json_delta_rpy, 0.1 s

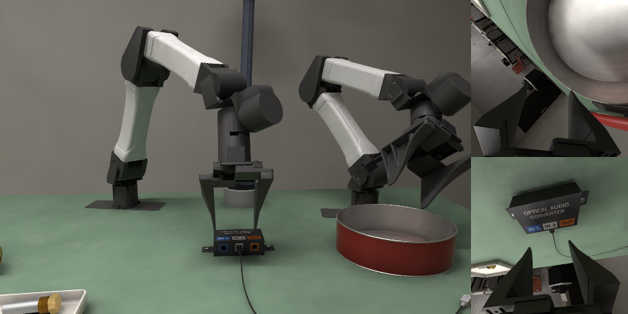R 338 28 864, 46 9 -88, -20 98 -1, 67. L 282 329 917, 81 -20 -55, -19 79 -57, 75. Camera 969 119 1094, -98 -14 -17, -14 99 -1

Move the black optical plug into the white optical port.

{"right": {"position": {"x": -3.5, "y": -3.3, "z": 15.3}, "rotation": {"roll": 0.6, "pitch": -0.6, "yaw": 0.0}, "grip": 1.00}}
